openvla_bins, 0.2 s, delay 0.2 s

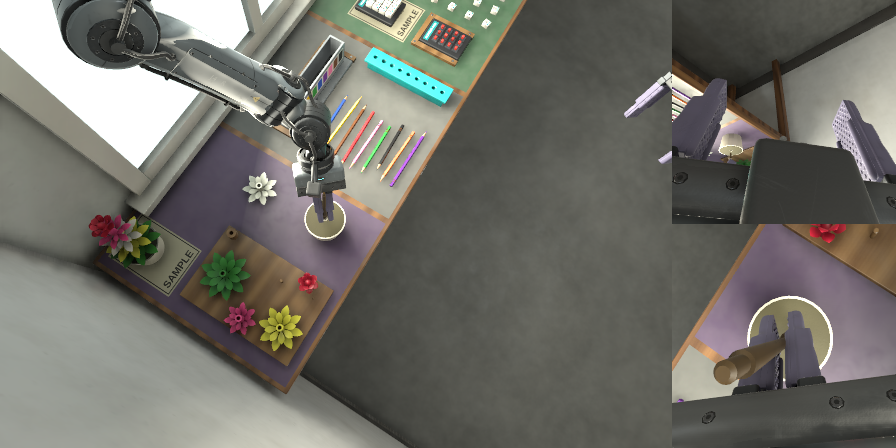R -23 -22 882, 10 73 67, -98 19 -6, 10. L 558 -159 742, -25 48 84, 29 86 -41, 94. Base. Camera 957, 1 -27 -96

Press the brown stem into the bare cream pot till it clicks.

128 130 137 128 128 128 0 128 128 128 128 128 128 255 128 128 128
